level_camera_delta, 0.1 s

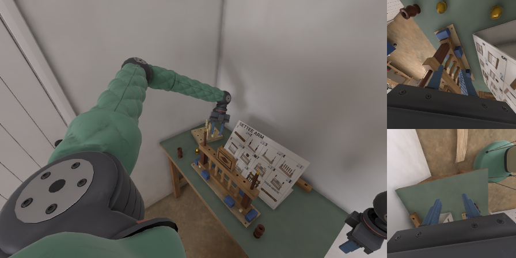R 484 591 177, 0 100 0, -82 0 -57, 50. L 133 608 738, -19 83 -52, 98 19 -6, 38. Base. Camera 834, 0 62 79, 100 1 0

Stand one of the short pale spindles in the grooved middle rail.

R500500500 L487519546509469495500 B500500500
